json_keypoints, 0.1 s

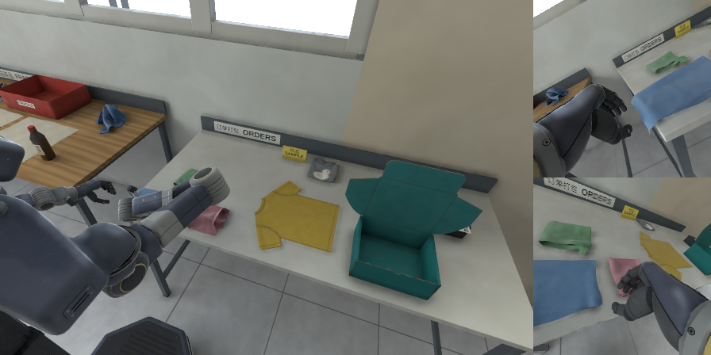R 443 -54 68, 23 13 -97, 79 -60 11, 27, tips 15 25 125, 21 68 125, 4 67 125, -12 68 122, -28 70 109. L 453 284 50, 39 -26 -88, -91 4 -41, 28, tips 15 -25 124, 21 -68 125, 4 -68 126, -12 -68 122, -28 -70 109. Base. Camera -120 -608 923, 72 23 -66, 33 -94 4
{"right": {"points": [415.5, -69.5, 183.6, 424.5, -40.3, 65.2, 461.8, -68.6, 70.4], "thumb": [15.3, 25.4, 124.7], "index": [21.1, 67.6, 125.4], "middle": [4.2, 67.5, 125.1], "ring": [-12.3, 68.5, 121.6], "little": [-27.7, 69.9, 109.2]}, "left": {"points": [406.2, 315.7, 156.5, 430.8, 284.9, 40.7, 474.3, 283.0, 60.2], "thumb": [15.2, -25.3, 124.1], "index": [20.7, -67.9, 125.2], "middle": [4.1, -68.0, 125.5], "ring": [-12.4, -68.5, 121.8], "little": [-27.8, -70.2, 109.3]}, "base": [0.0, 0.0, 0.000]}

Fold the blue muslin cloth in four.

{"right": {"points": [425.3, -73.3, 198.6, 424.7, -45.7, 79.4, 464.6, -71.1, 82.7], "thumb": [15.3, 25.5, 124.7], "index": [21.2, 67.5, 125.4], "middle": [4.2, 67.2, 124.9], "ring": [-12.2, 68.9, 121.8], "little": [-27.8, 70.1, 109.4]}, "left": {"points": [412.6, 324.7, 171.1, 433.1, 294.8, 54.2, 477.0, 291.6, 72.5], "thumb": [15.4, -24.7, 123.8], "middle": [4.0, -67.6, 125.2], "ring": [-12.5, -68.6, 121.9], "little": [-27.8, -69.9, 109.1]}, "base": [0.1, 0.0, 0.000]}
